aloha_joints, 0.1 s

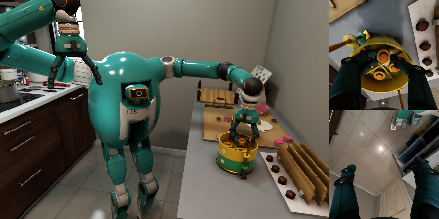R joints 109 95 -56 119 129 -113 -31, 288 -301 357, 0 0 -100, 0 100 0, 126, tips 0 -75 146, 12 74 147, -12 74 147. L joints 85 60 -68 79 -89 89 57, 547 276 98, 0 0 -100, 94 34 0, 24, tips 0 21 145, 12 -22 146, -12 -19 146. Torso joints 480. Base. Camera 984 -420 519, -77 52 -36, 55 83 3
[1.476, 1.044, -1.195, 1.376, -1.551, 1.560, 0.991, 0.19, 0.000, 0.021, 0.145, 0.012, -0.022, 0.146, -0.012, -0.019, 0.146, 1.908, 1.662, -0.969, 2.075, 2.248, -1.970, -0.538, 1.00, 0.000, -0.075, 0.146, 0.012, 0.074, 0.147, -0.012, 0.074, 0.147, 0.480, 0.000, 0.000, 0.000]

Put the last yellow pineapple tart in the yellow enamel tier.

[1.470, 1.042, -1.197, 1.376, -1.555, 1.553, 0.985, 0.08, 0.000, 0.015, 0.143, 0.012, -0.016, 0.144, -0.012, -0.014, 0.144, 1.907, 1.662, -0.969, 2.075, 2.248, -1.970, -0.539, 1.00, 0.000, -0.075, 0.146, 0.012, 0.074, 0.147, -0.012, 0.074, 0.147, 0.480, 0.000, 0.000, 0.000]
